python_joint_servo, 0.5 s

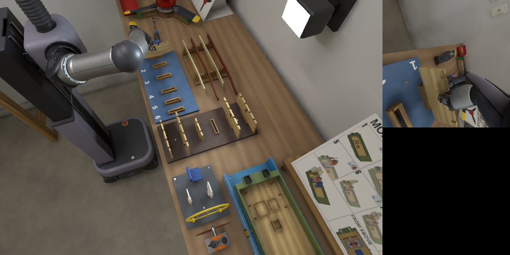R joints 118 32 54 128 -117 -24 8, 399 65 66, 44 3 -90, -12 99 -3, 1, tips 13 37 103, 18 51 104, 3 49 102, -10 55 102. Torso joints 768. Base. Camera 333 -822 843, 12 46 -88, 95 -32 -4
arm.servo_j([2.068, 0.561, 0.944, 2.230, -2.046, -0.411, 0.146])
arm.gripper.move(0.001)
arm.move_thumb(0.013, 0.037, 0.103)
arm.move_index(0.018, 0.051, 0.104)
arm.move_middle(0.003, 0.049, 0.102)
arm.move_ring(-0.010, 0.055, 0.102)
torso.move(0.768)
base.move(0.000, 0.000, 0.000)

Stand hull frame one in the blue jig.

arm.servo_j([2.124, 0.563, 0.932, 2.237, -1.970, -0.395, 0.110])
arm.gripper.move(0.007)
arm.move_thumb(0.013, 0.033, 0.103)
arm.move_index(0.018, 0.055, 0.104)
arm.move_middle(0.003, 0.053, 0.103)
arm.move_ring(-0.010, 0.059, 0.102)
